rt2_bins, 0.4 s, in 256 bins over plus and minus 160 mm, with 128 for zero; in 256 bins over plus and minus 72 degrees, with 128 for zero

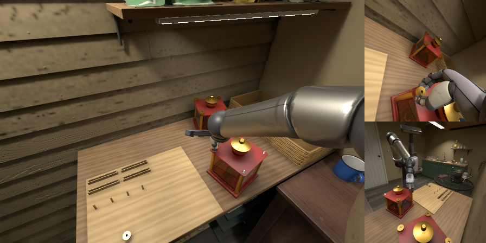R 548 -129 158, -2 0 -100, 94 -34 -2, 16, tips 12 24 104, 20 52 105, 5 54 105, -8 35 48. Base. Camera 138 -2 592, 79 -2 -61, -2 -100 0

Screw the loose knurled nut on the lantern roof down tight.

0 127 128 128 128 128 72 218 127 121 130 129 132 129 128 132 129 128 128 128 128 128 128
